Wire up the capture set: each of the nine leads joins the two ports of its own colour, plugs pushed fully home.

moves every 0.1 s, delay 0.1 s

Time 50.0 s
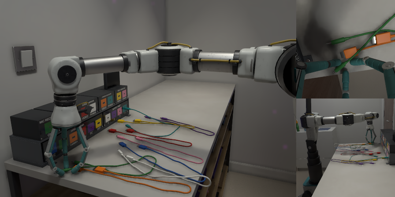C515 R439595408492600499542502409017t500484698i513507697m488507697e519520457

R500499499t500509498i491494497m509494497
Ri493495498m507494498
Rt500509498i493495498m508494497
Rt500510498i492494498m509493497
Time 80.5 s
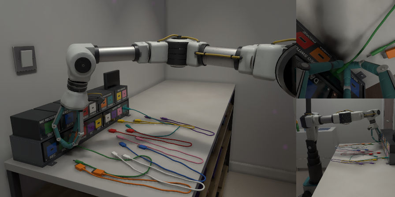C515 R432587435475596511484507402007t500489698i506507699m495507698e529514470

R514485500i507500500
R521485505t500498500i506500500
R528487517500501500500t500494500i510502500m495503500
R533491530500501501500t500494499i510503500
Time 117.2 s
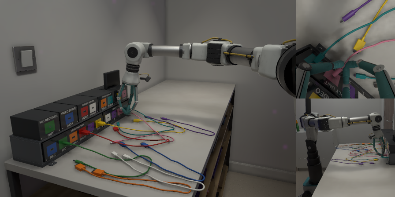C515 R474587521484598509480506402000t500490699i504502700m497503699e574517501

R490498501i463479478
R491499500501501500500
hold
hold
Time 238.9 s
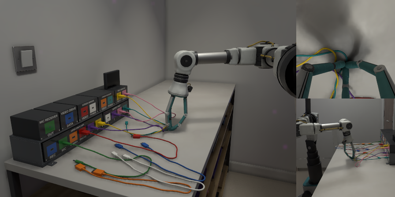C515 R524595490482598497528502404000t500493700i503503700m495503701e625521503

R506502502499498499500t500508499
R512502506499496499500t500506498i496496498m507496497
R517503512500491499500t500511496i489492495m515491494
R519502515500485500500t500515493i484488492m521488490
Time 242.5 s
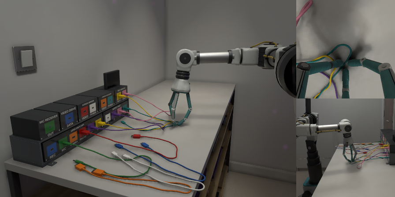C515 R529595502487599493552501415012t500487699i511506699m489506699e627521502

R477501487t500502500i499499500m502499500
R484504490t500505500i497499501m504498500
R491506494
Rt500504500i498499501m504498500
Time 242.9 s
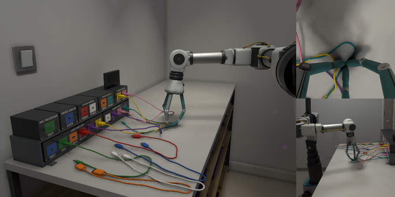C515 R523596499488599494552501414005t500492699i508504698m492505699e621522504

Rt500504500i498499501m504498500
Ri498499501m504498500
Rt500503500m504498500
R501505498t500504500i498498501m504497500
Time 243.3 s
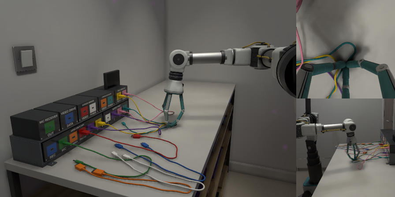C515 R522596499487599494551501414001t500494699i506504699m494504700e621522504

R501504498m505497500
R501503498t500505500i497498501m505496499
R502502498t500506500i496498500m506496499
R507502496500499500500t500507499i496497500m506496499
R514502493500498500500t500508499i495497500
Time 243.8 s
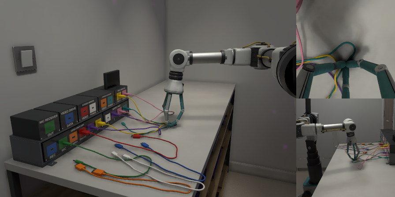C515 R522595499487599494552501414000t500494701i505504700m495503701e621522504

R521502490500497499500i494496499m506496498
R525502489500496499500i494496499
R526503488500494499500t500509497i493495497m510493496
R526503487500493499500t500513495i488492494m515490493
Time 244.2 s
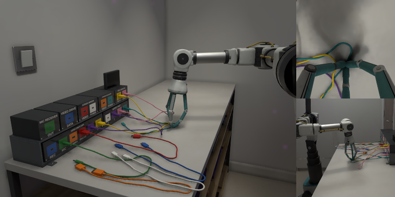C515 R527595497487599494554502416000t500495702i504503701m496503702e626521503

R525503486499492499500t500517493i483489492m520488491
R525502485499492499500
R524502485499493499500
R524502484500493499500
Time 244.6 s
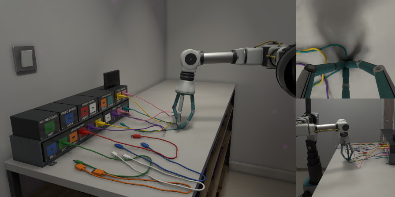C515 R536595492488599493562502421000t500495701i504503701m496503702e635521500

R522502485
R519502486500497499500i484490492
R514502489499498499500
hold
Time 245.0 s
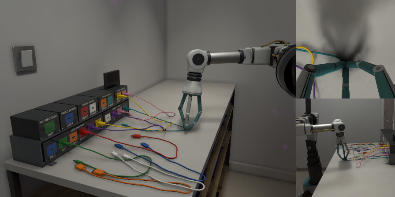C515 R542595488488599493565503424000t500494701i504502700m496502702e640520498

hold
Rm519490491
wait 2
R501502496t500517493i486494493m517492491
R497501496499501499500t500507496i495499497m507498495
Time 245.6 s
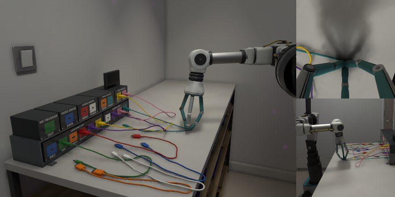C515 R542595487488599492566502425000t500492702i504500700m496501701e640520498

R494500496499506499500t500497498i505505499m495504498
R492499497500512499500t500492499i508506500m491506499
R490498497500518499500t500492499i508506500m491506499
R486497497500521500500t500493500m494504500
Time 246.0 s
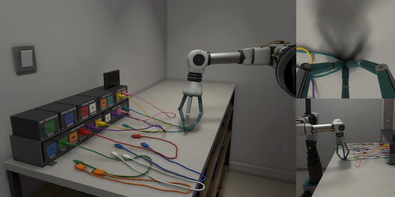C515 R541596487488599492562501421006t500490700i508504699m493504699e638520499

R482498497500523500500t500498500
R479499497500523500500t500501500
R478499496500523500500
R479500496500522500500
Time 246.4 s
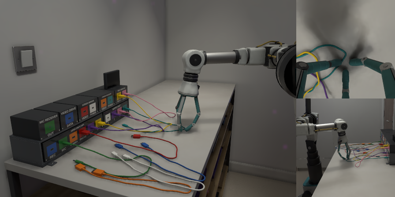C515 R534595486487599496536501407018t500484699i513508699m487508699e630521501

R484500497501516500500
R489502498t500502500i498499500m502499500
R494504499t500505500i497498500m504498500
R498506499i497498501
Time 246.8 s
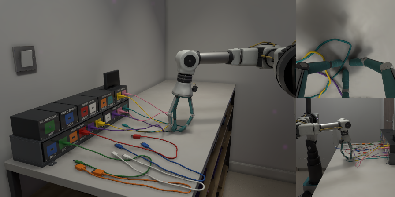C515 R528596486487599499520501402015t500486699i512507699m488507699e625522503

Rt500505500i498499501m504498500
Rt500504500i499499501m504498500
Rt500504500i498499501m504498500
Rt500504500m504498500
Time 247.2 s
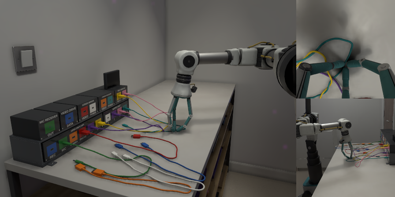C515 R528596486486599499519502402005t500491699i508505698m493505699e625522503

R501504498t500504500i499499501m504498500
R501503498i498498501m504497500
R501502498t500504500m504497500
R502501497t500505500i498498501m505497500
R507501496i497498501m506496500
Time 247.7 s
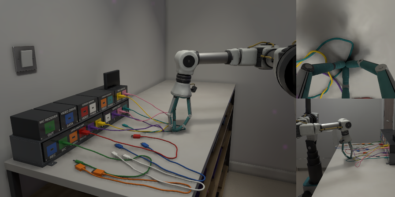C515 R528596486486599499519502402000t500493700i506503699m495503700e625522503

R513501495t500507499i496498500m507496499
R518501494t500508499i495497500
R521501493i494496499
R521502493t500508497i493495497m510494496
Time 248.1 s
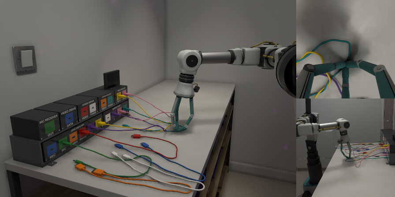C515 R531595485486599499519502402000t500494701i504503701m495503702e628521502

R519502493t500512495i488492494m516490493
R514502495t500516493i483489491m520488490
hold
Ri484490492
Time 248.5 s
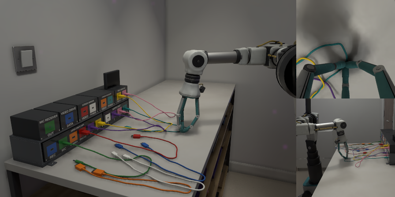C515 R536595484486599499519502402000t500494701i503503700m496502701e634521500

hold
hold
hold
R507501499t500528487i469481482m535480480
R510501500t500536482i460476474m544475472
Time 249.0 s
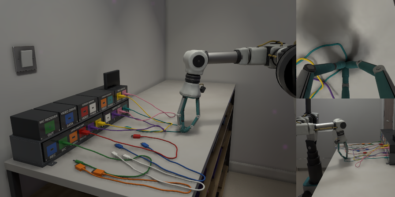C515 R537595484486599499519502402000t500495701i503503700m496502701e634521500

R510500500t500525487i471482482m532482480
Rt500504495i494495494m509495493
R503498500t500490499i510505499m491505498
R502496499t500487500i513507500m488507499
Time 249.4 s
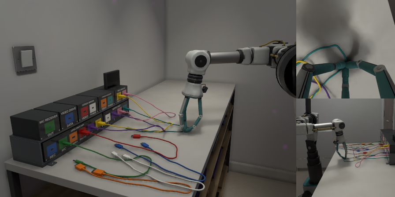C515 R539596484486599499520501402000t500494699i504502698m495502700e636520499

R501493499t500487501
R501491499t500494501i505503501m495504501
R500487499t500500501m499501500
R500482498t500502500
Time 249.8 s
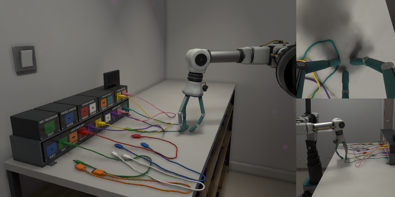C515 R539594484486599499520501402024t500481700i515509699m485509700e637520499

R501476495
R499473490t500498499i502501500m498501500
R488474480500503501500
R474478470500506502500t500498500
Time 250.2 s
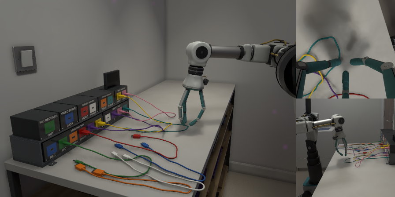C515 R539586482486599499519502402025t500481699i516509699m484509699e636520499

R460485461501511503500e450499515
R453491456502515503500e438497514
R452494454503519504500e432493511
R453497453504521505500
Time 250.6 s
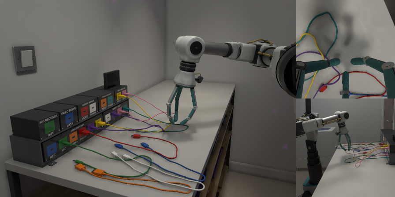C515 R523581468483598503503504400027t500480699i517510699m483510700e615519505

R454498453503522506500
R454498453503522506500
R454499452503522506500
R454499451503522506500
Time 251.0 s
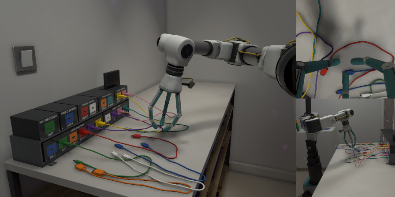C515 R507581453479597512477507403027t500480699i517510699m483510700e587517504

R453499451503521505500e418494477
R453499451503519505500e421494471
R455500454502516504500e430496469
R460502457502512504500e441499469
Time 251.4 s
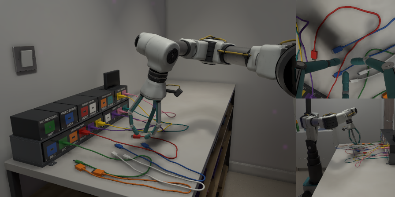C515 R491581438478595521455509411027t500480699i517510699m483510700e559515494

R468504466e458501475
R478506475
R488505486500501501500
hold
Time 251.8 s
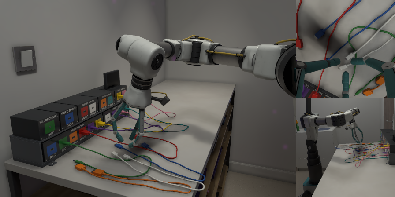C515 R482583428477594523450509414027t500480699i517510699m483510700e546515486

hold
hold
R495503502503500503500
R489508505506501506500e497507499
R486514506508501508500e495529497
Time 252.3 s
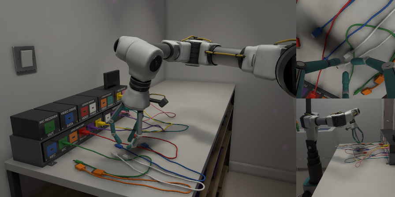C515 R480584429475594525449509414027t500480699i517510699m483510700e545516486

R487518506509502509500e495543496
R492520504e498540497
R496519502504501504500e501527499
R498515500
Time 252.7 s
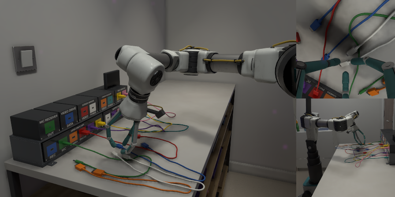C515 R476590432468589533447512416027t500480699i517510699m483510700e543528484

R500512499
R503507495e502514500
R507503492e501518499
R510500490e501522497
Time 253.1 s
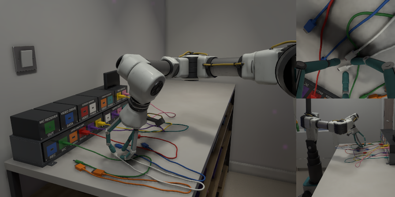C515 R476594431467588534447512416026t500480699i516509699m483510700e543532484

R511499490e501522497
R512499490i504501501e502522496
R513499490i505501501e502521496
R512499491i506501502e502519497
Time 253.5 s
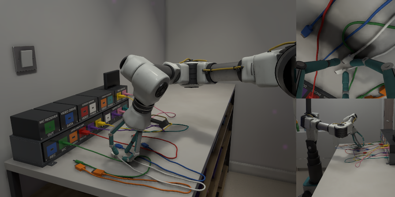C515 R479594428467588533447512416025t500480699i513510699m483510700e543540482

R511499492i507501502e502517497
R508500494i508501502
Ri510501502
Ri511501502
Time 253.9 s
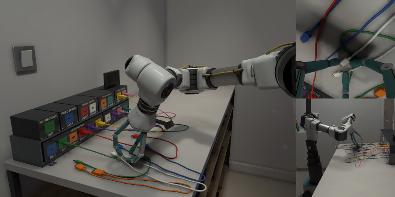C515 R482594426467588533447512416024t500480699i512510698m483510700e543544481

R502499498i512501503
Ri513501503
Ri514501503
R502498498500499499500i515501503
R501495499499498499500i516501503
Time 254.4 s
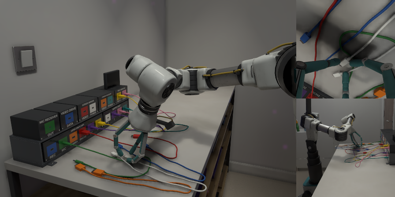C515 R482594426467588534447512416024t500480699i513509699m483510700e543544481

R501493502498497497500i516502503
R499493507496498496500i515502502
R498495511495499494500
R498498513494500494500i508501501
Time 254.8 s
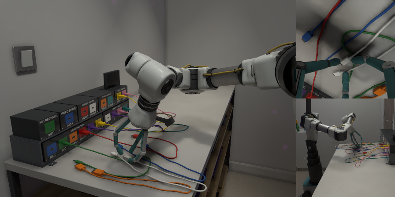C515 R482592427469590530449511415031t500480699i523511701m483510700e545543483

R499500511495500495500i504500501
R499503506i500499500
R498503504i499498500
R497503505i497498500
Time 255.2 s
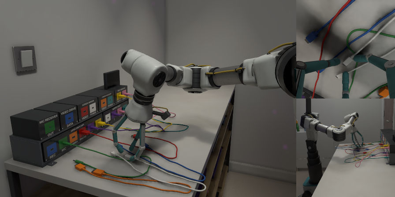C515 R482593430474593525450509414033t500480699i526512701m483510700e548543485

R495502508i496498500
R494502510i496498500
R493501510i496499500
R493500510i496499500
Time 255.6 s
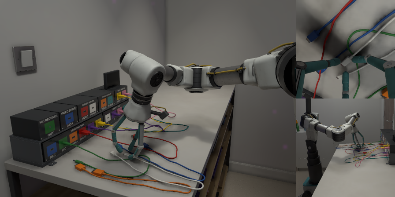C515 R481593433474593525450509414029t500480699i521510700m483510700e549543486

R494498508i496500500
R496495506
R499492499
R502489491500500500500
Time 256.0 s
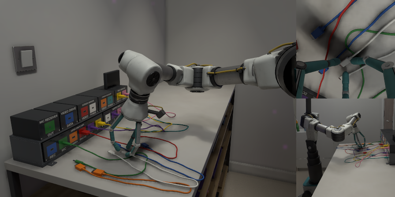C515 R479593436474593525450509414027t500480699i517509700m483510700e550542487

R504489485
R506492483
R506496486
hold
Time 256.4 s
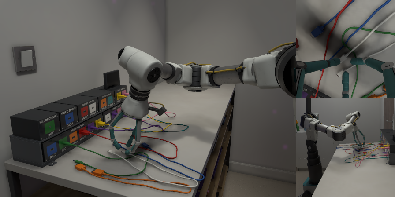C515 R480590432474593525450509414027t500480699i517509700m483510700e547541485

hold
hold
hold
R498498504498500498500
R496497509496499496500
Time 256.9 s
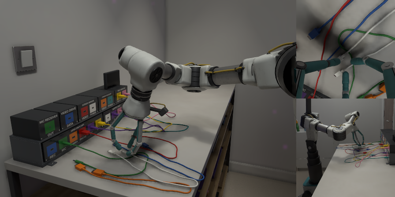C515 R481590431474593525450509414027t500480699i517509700m483510700e547542485

R495497513
R496497513498500498500
R498498509
hold
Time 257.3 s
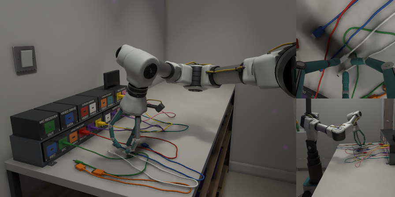C515 R479589435478595521450508414027t500480699i517509700m483510700e549541487

hold
hold
hold
R502503497498498497500
R503508496496497495500
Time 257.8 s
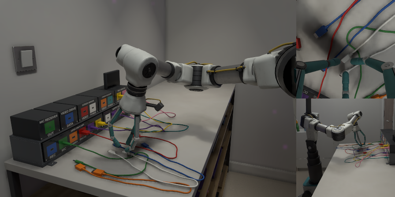C515 R479589436478595521450508414027t500480699i517509700m483510700e550541487

R503512497496497495500
R501514498
R501515498
R501515498t500502500i497499500m502499500
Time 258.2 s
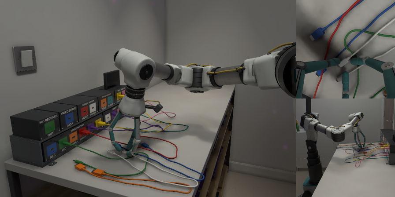C515 R480594435482597517453507412027t500480699i517509700m483510700e551544487

R501511499t500504500i495498500m504497500
Rt500504500i498499501
R498509502t500504500i500500502m504497500
Rt500505500i501500503m505498500
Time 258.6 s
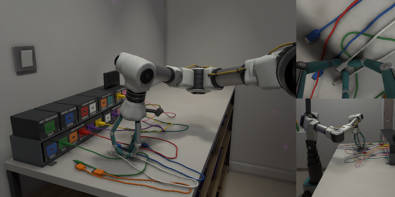C515 R480596434482597516454506412017t500484699i510506697m486507700e551544487

Rt500499500i506503503m505498500
Rt500499500m501500500
Rt500505498i500499501m505496497
Rt500510498i494497500m510494496
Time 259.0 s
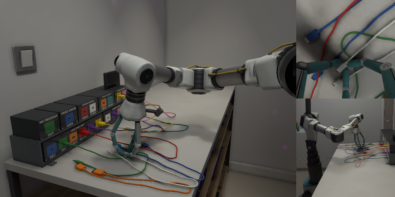C515 R480596434482597516454506412014t500484699i510506696m490507700e551545487

Rt500513496i490494498m513491494
Rm512492495
R499507501
hold
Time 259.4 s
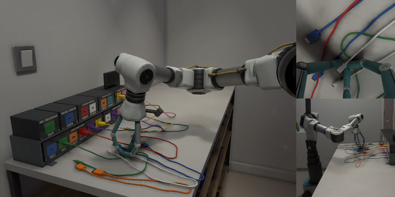C515 R480596434482597516453507412008t500486698i507506696m495507698e551545487

R499502501
R499494501
R500485501500501500500
R502477502500503501500
R509474505501507501500t500507499i498497500m504493498
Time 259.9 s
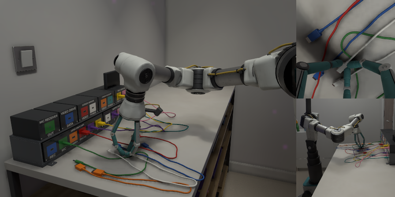C515 R480594435483597516453506412008t500486698i507506697m495507698e551543487

R517478511501513502500e510486510
R523484516501518502500t500507498e516485513
R526490518501521503500e519498512
R526496519501521502500e519522505
